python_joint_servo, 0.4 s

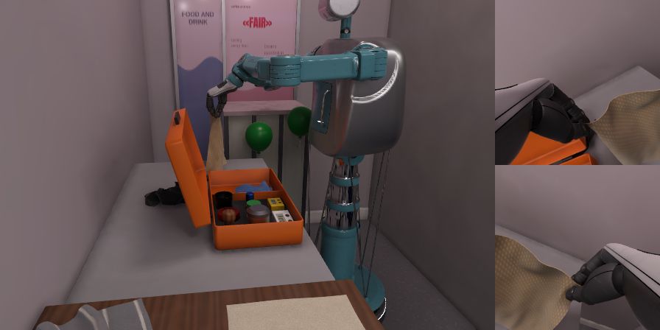R joints 58 49 -54 114 40 -73 72, 538 -196 1051, 12 29 -95, 98 -19 7, 0, tips 14 40 125, 22 50 126, 4 50 126. L joints 92 16 -89 96 47 -82 96, 543 -7 1082, 9 -18 -98, -98 -17 -6, 0, tips 15 -38 125, 22 -49 125, 5 -47 125. Torso joints 377. Base. Camera 620 1407 1340, -13 -94 -31, -99 14 0
right.servo_j([1.016, 0.856, -0.951, 1.981, 0.702, -1.272, 1.254])
right.gripper.move(0.000)
right.move_thumb(0.014, 0.040, 0.125)
right.move_index(0.022, 0.050, 0.126)
right.move_middle(0.004, 0.050, 0.126)
left.servo_j([1.599, 0.275, -1.553, 1.678, 0.812, -1.424, 1.683])
left.gripper.move(0.000)
left.move_thumb(0.015, -0.038, 0.125)
left.move_index(0.022, -0.049, 0.125)
left.move_middle(0.005, -0.047, 0.125)
torso.move(0.377)
base.move(0.000, 0.000, 0.000)

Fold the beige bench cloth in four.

right.servo_j([1.096, 0.875, -0.951, 1.923, 0.882, -1.289, 1.027])
right.move_thumb(0.016, 0.055, 0.120)
right.move_index(0.020, 0.041, 0.122)
right.move_middle(0.005, 0.045, 0.123)
left.servo_j([1.587, 0.309, -1.554, 1.674, 0.873, -1.309, 1.559])
left.move_thumb(0.016, -0.052, 0.120)
left.move_index(0.020, -0.040, 0.121)
left.move_middle(0.005, -0.043, 0.123)
torso.move(0.378)
